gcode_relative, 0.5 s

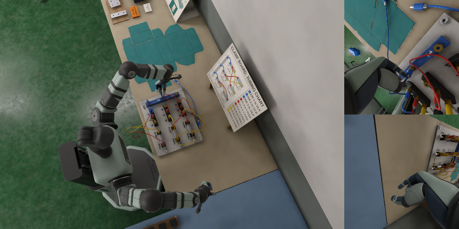R 495 -344 941, 64 -38 -67, -18 78 -60, 13, tips 13 22 105, 13 58 106, 5 36 62, -8 34 56. L 427 310 896, -28 -70 -66, 34 -72 61, 7, tips 12 -22 105, 14 -46 102, 5 -37 62, -8 -34 55. Base. Camera 316 -376 2408, 8 33 -94, 94 -33 -4

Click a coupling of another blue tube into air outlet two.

T1 G91 G1 X0.0 Y0.0 Z0.0 A0.0 B0.0 C0.0 S13.1
T2 G91 G1 X0.1 Y-0.6 Z-6.5 A0.0 B0.0 C0.0 S20.7
T2 M100 (index) -0.3 -12.7 -0.9
